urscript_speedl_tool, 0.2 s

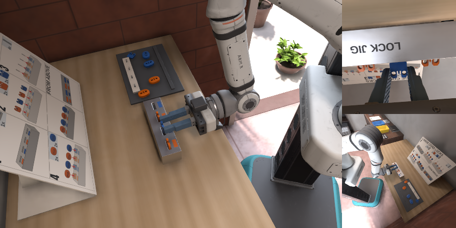R -44 592 445, -95 8 -31, 32 0 -95, 25. Base. Camera 664, -4 78 63, 100 5 0

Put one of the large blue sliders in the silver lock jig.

speedl(in_tool([0.022, 0.000, 0.001, 0.01, 0.00, 0.02]), a=5)
rq_move(221)
set_base([0.000, 0.000, 0.00])
